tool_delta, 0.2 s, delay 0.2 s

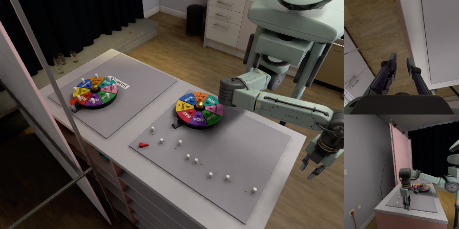R 479 748 436, 1 100 0, -59 1 81, 25. Base. Camera 855, -1 72 69, 100 1 0

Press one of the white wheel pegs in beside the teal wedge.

R594547510500500500500 B500500500
